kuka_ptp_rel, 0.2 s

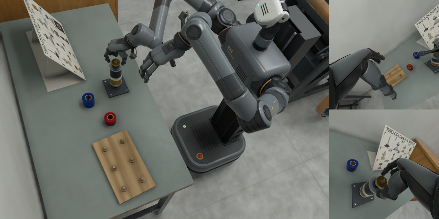R joints 94 79 -88 119 67 -85 103, 596 -253 988, 0 1 -100, 75 -66 -1, 30, tips 17 15 123, 26 78 125, 6 43 74, -13 40 66. L joints 109 49 -54 80 -101 102 -128, 534 13 1235, 0 0 -100, -100 0 0, 96, tips 17 13 122, 29 -106 123, 6 -107 125, -18 -107 121. Torso joints 560. Base. Camera 880 560 2058, -31 -40 -86, -90 41 14

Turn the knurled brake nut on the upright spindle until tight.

R: PTP_REL {A1 -1.19, A2 6.71, A3 -0.50, A4 2.17, A5 0.51, A6 16.59, A7 -22.31}
R: GRIP(29.6)
R: SET_middle({middle_x 0.0, middle_y 0.2, middle_z 1.2})
R: SET_ring({ring_x 0.1, ring_y 0.1, ring_z 1.0})
L: PTP_REL {A1 -0.12, A2 0.14, A3 0.03, A4 0.23, A5 0.02, A6 -0.05, A7 0.08}
SET_torso({t1 0.8})
